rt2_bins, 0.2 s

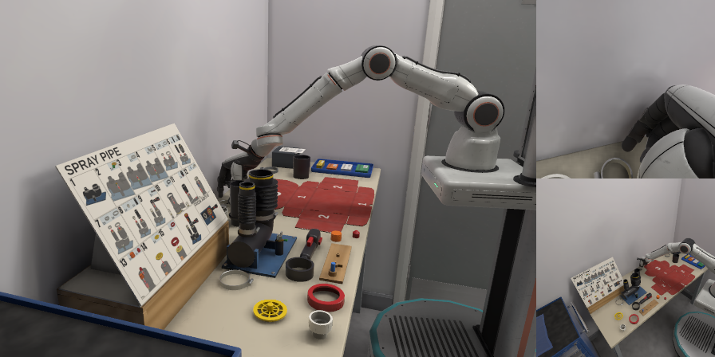R 882 -18 35, 24 20 -95, 64 -77 0, 35, tips 21 27 176, 21 106 178, 9 62 106, -14 57 94, -30 55 85. Base. Camera 563 1388 586, 11 -94 -32, -99 -12 1

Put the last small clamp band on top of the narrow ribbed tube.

0 128 128 117 128 129 128 188 128 128 128 128 128 128 128 128 128 128 128 128 128 128 128 128 128 128
